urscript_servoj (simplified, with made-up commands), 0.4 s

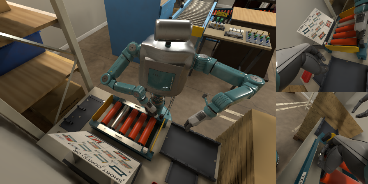R joints 56 33 -73 122 49 -64 11, 364 -6 72, 1 1 -100, 34 94 1, 2, tips 16 34 106, 19 58 108, 6 45 71. L joints 102 68 -87 115 93 -58 2, 479 241 247, 0 -1 -100, -71 70 -1, 20, tips 15 -29 125, 21 -64 125, 4 -64 125. Torso joints 306. Base. Camera 897 58 941, -62 -20 -76, -31 95 1
right: servoj([0.9709, 0.5692, -1.2677, 2.1324, 0.8599, -1.1231, 0.1976])
right: rq_move(250)
right: set_thumb([0.016, 0.034, 0.106])
right: set_index([0.019, 0.058, 0.108])
right: set_middle([0.006, 0.045, 0.071])
left: servoj([1.7752, 1.1843, -1.5171, 1.9984, 1.6273, -1.0198, 0.0431])
left: rq_move(202)
left: set_thumb([0.015, -0.029, 0.125])
left: set_index([0.021, -0.064, 0.125])
left: set_middle([0.004, -0.064, 0.125])
set_torso([0.306])
set_base([0.000, 0.000, 0.0000])

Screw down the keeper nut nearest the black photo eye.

right: servoj([0.9690, 0.5686, -1.2688, 2.1360, 0.8560, -1.1248, 0.2027])
right: rq_move(237)
right: set_thumb([0.018, 0.032, 0.106])
right: set_index([0.019, 0.062, 0.108])
right: set_middle([0.006, 0.045, 0.070])
left: set_thumb([0.015, -0.029, 0.124])
set_base([0.000, 0.000, -0.0004])
